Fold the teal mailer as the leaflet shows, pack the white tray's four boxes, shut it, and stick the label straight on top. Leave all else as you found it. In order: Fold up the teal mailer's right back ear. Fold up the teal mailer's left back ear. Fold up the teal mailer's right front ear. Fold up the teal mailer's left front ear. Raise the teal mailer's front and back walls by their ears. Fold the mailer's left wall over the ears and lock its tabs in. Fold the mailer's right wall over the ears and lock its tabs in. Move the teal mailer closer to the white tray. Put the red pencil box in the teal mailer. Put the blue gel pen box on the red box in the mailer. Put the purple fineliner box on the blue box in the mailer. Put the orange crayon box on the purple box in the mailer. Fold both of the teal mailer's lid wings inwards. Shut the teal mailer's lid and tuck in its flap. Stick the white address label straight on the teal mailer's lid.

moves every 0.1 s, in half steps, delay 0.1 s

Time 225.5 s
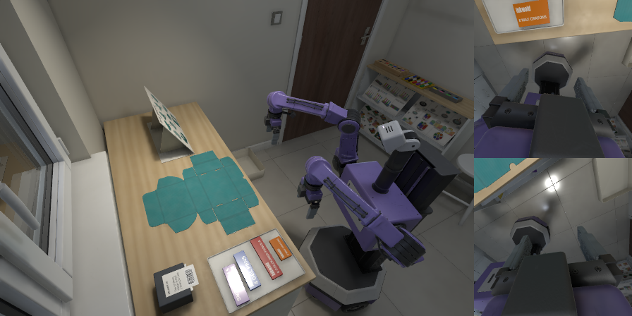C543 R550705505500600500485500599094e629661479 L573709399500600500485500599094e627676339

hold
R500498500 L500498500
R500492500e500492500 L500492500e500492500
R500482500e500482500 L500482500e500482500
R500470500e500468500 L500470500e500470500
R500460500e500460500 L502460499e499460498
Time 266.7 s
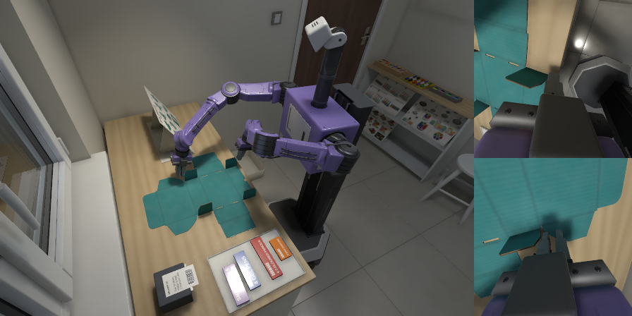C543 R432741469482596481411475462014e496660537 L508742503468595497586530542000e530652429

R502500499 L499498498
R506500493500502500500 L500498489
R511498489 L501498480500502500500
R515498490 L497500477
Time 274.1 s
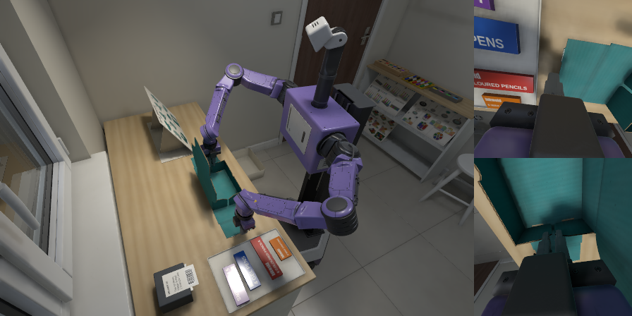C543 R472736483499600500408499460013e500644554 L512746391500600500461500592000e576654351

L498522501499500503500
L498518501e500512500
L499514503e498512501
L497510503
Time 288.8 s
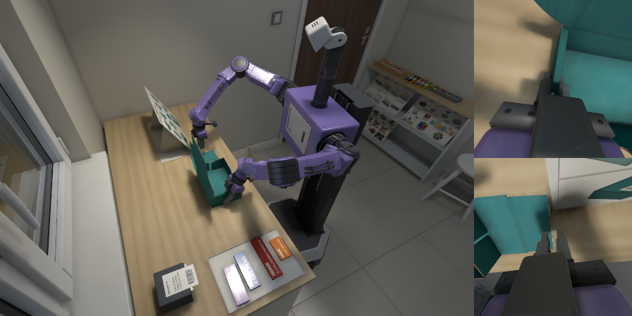C543 R454741526500600500454500589017e508642573 L490748434456587480461502592013e539645386

R497506508500510500500
hold
hold
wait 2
R499514498500500500483
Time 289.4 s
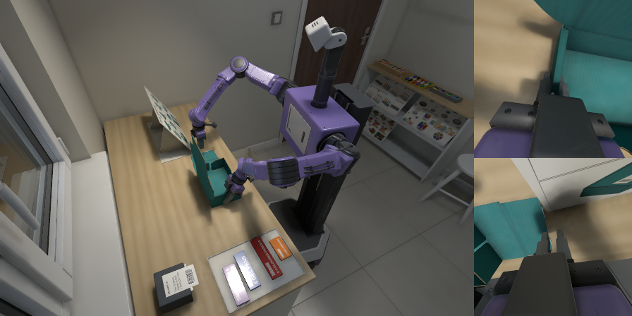C543 R453742527500600500461500592017e508642573 L490748434456587480461502592013e539645386

R499526498
R501538497
R501538497
R499530498
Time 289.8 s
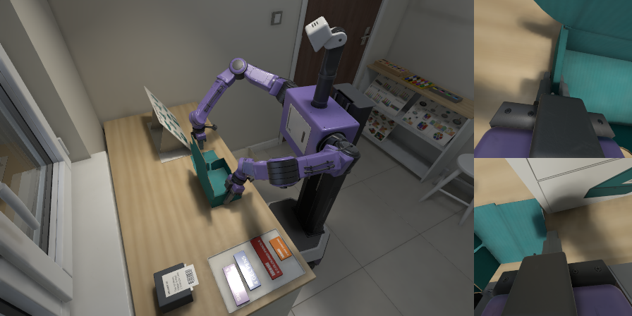C543 R453747527500600500461500592000e507644572 L490748434456587480461502592013e539645386

R500524500
R500516500
R502514499
R501510497
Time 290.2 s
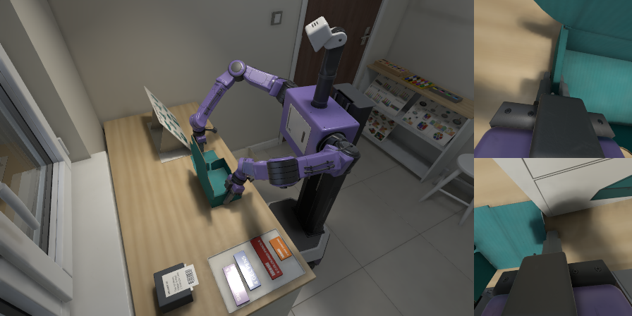C543 R454751527500600500461500592000e505646570 L490748434456587480461502592013e539645386

R501506493
R503502490
R504500488498500501500
R504492490493500499500
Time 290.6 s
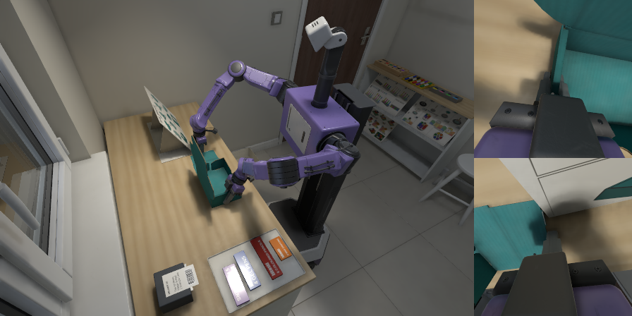C543 R454752526500600500461500592000e505646569 L490748434456587480461502592013e539645386

R504482490485500495500 L499502498
R506470487474500489500
R507464484463500483500e523528551
R510460481456500481500
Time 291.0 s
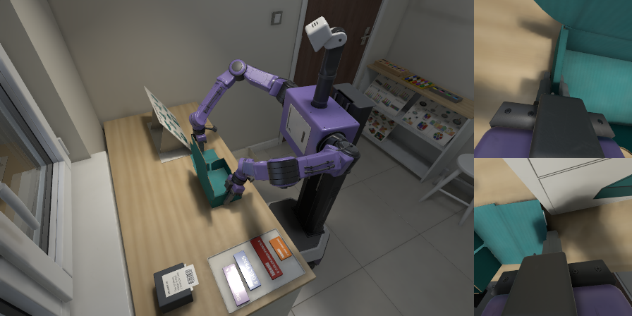C543 R454748525503600492461509592000e506646572 L491748433456587480461502592013e539645386

R511456474453500480500
R516454465455500479500
R519454456458500480500
R523460450460500482500
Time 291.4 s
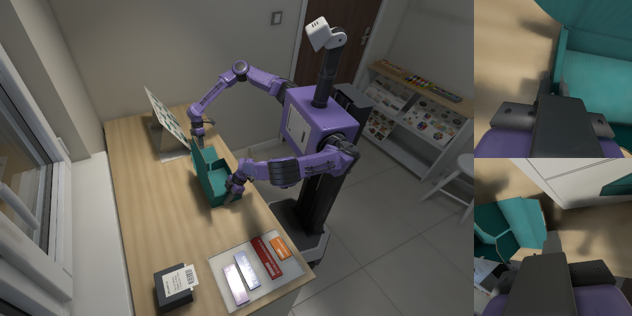C543 R456740521514593466463537586000e511651580 L491747433456587480461502592013e539645386

R523466445463500483500
R525478445468500485500
R523488445476500488500
R518502458490500496500
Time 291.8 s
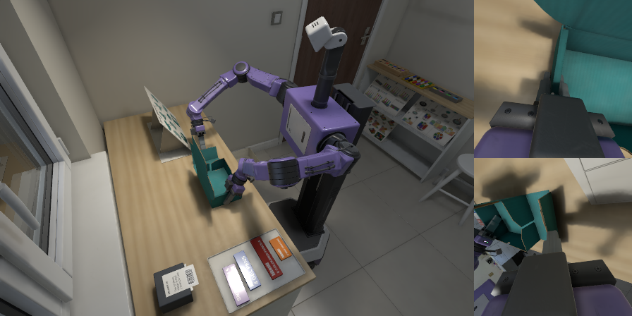C543 R460734512522583448468556576000e512653582 L491748433456587480461502592013e539645386

R510514477503500503500
R503524492522500511500
R499528503532500515500
R496530506536500515500e489476478
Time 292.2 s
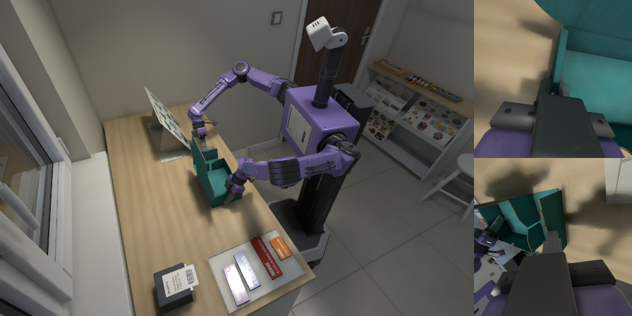C543 R462736509520585451466553578000e511653581 L491747433456587479461502592013e539645386

R495516504532502515500e493474481
R499506503522502511500
R501502502
hold
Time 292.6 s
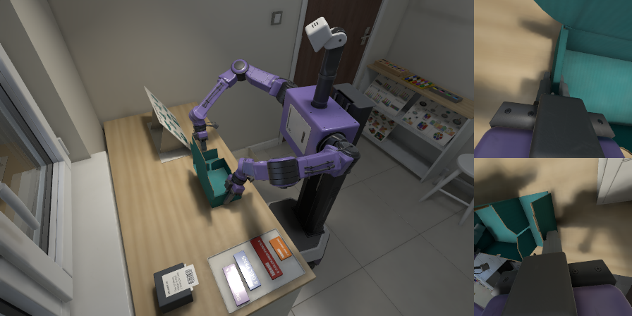C543 R461738509513593466464536586000e509648578 L490748433456587480461502592013e539645386

hold
hold
R498478501508500503540
R501456497516500507540
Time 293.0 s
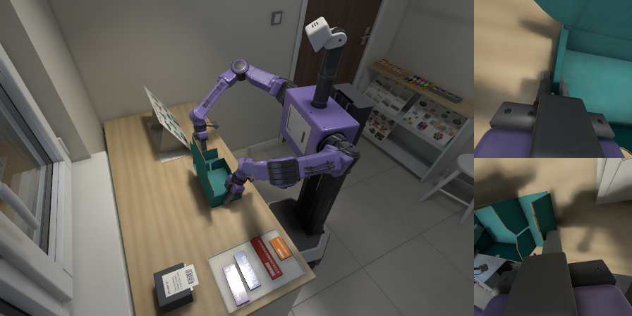C543 R461738509513594467464535586000e509648577 L490748433456587480461502592013e539645386

R509444479523500510540
R523450454525500509540
R530462434523500510535
R533476426523500508500e482452428
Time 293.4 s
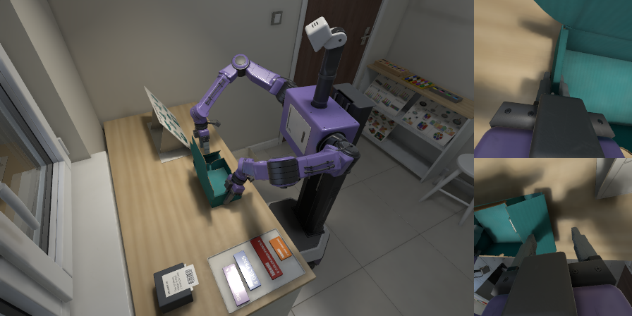C543 R463730505508598480462522590077e509640574 L490748433456587480461502592013e539645386

R533492422519500510500e481462421
R536506423518500508500e480474418
R533522426514500507500e482482419
R528534437510500509500
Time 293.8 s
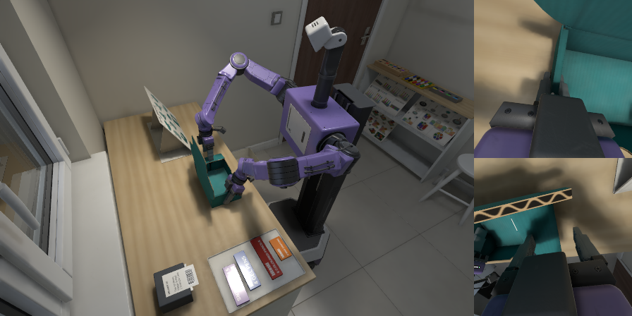C543 R469729490502600493462508592078e505632557 L490748433456587479461502592013e539645386

R517544461502500521500
R507546484496500532500
R500542504490500541500
R494538513489500543500e512470476
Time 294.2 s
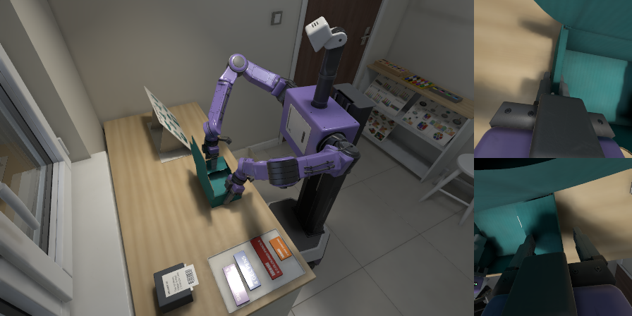C543 R471736485489599493462502592078e504630550 L490748433456587479461502592013e539645386

R491538515489500543500e508476473
R487538512489498543500e499496477
R487538505489498537500e488522492
R487536499489498532500e481540506
